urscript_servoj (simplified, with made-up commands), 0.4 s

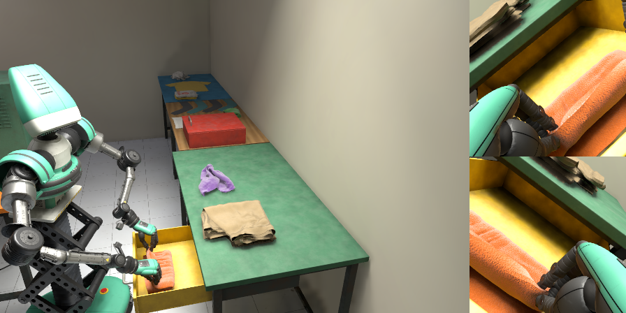R joints 59 63 -93 97 28 -11 52, 489 -208 719, 11 20 -97, 88 44 19, 0, tips 14 34 124, 22 50 126, 2 47 125, -13 47 122, -28 49 109. L joints 56 25 -97 102 3 -73 103, 428 -26 720, 12 -12 -99, -99 -6 -11, 0, tips 15 -37 125, 22 -52 126, 4 -49 126, -13 -47 122, -28 -49 109. Torso joints 258. Base. Camera 875 -1353 1841, -4 90 -43, 100 5 1
right: servoj([1.0214, 1.0911, -1.6296, 1.6947, 0.4938, -0.1850, 0.8993])
right: rq_move(255)
right: set_thumb([0.014, 0.034, 0.124])
right: set_index([0.022, 0.050, 0.126])
right: set_middle([0.002, 0.047, 0.125])
right: set_ring([-0.013, 0.047, 0.122])
right: set_little([-0.028, 0.049, 0.109])
left: servoj([0.9799, 0.4333, -1.6999, 1.7801, 0.0470, -1.2753, 1.8013])
left: rq_move(255)
left: set_thumb([0.015, -0.037, 0.125])
left: set_index([0.022, -0.052, 0.126])
left: set_middle([0.004, -0.049, 0.126])
left: set_ring([-0.013, -0.047, 0.122])
left: set_little([-0.028, -0.049, 0.109])
set_torso([0.258])
set_base([0.000, 0.000, 0.0000])

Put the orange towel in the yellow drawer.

right: servoj([0.9551, 1.1018, -1.5595, 1.7010, 0.4329, -0.1709, 0.9248])
right: rq_move(254)
right: set_thumb([0.019, 0.069, 0.107])
right: set_index([0.019, 0.028, 0.114])
right: set_middle([0.005, 0.037, 0.120])
left: servoj([0.9854, 0.4322, -1.7192, 1.7904, 0.0155, -1.2913, 1.8252])
left: set_thumb([0.020, -0.074, 0.106])
left: set_index([0.018, -0.027, 0.114])
left: set_middle([0.005, -0.037, 0.120])
left: set_ring([-0.013, -0.046, 0.122])
set_torso([0.259])
set_base([0.000, 0.000, -0.0001])
